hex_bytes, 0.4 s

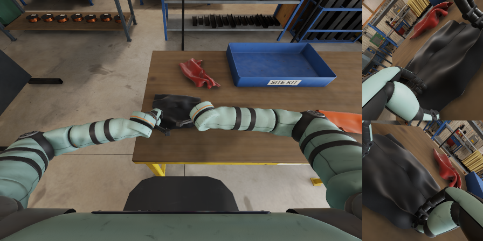R 61 530 314, -3 100 -5, 8 5 100, 1, tips 13 32 104, 17 45 105, 4 45 105. L -99 540 316, 2 100 7, -8 7 -99, 42, tips 12 -12 105, 18 -66 105, 3 -67 105. Base. Head 0 55. Camera 556, 0 86 52, 100 0 0

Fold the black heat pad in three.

800800800800800800FFF8008008008008008008008008007FC8068308008008007D5800800800800800800800800800800800800800800
